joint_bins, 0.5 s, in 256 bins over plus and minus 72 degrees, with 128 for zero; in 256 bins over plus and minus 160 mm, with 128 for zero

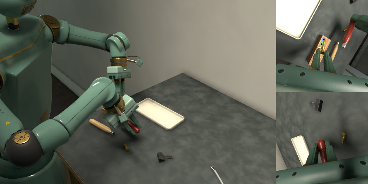R joints 91 38 -79 110 -144 88 89, 577 -98 68, 42 24 -87, -57 -68 -46, 21. L joints 76 34 -57 118 -137 105 27, 483 56 92, 11 -45 -89, -26 -87 41, 11. Torso joints 205. Camera 774 -886 740, -19 82 -54, 98 21 -2

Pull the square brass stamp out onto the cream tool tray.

145 108 110 100 128 156 116 25 149 118 106 97 114 131 109 0 128
